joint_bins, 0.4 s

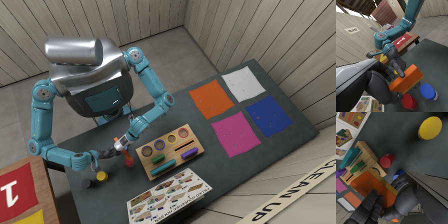R joints 44 36 -39 107 93 -78 128, 426 -40 970, -17 99 -3, 1 -3 -100, 68, tips 15 5 125, 21 88 125, 4 88 125. L joints 65 15 -47 102 69 -85 -13, 460 -24 1010, 3 -7 -100, -17 98 -7, 43, tips 15 -18 124, 21 -76 126, 4 -76 126. Torso joints 294. Base. Camera 761 25 2016, -34 24 -91, 48 88 6

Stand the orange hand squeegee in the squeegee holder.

128 128 128 128 128 128 128 141 127 127 128 128 128 128 128 128 128 123 129 125 127 124 133 124 116 128 128 128 128 128 128 128 128 128 128 128 128 128
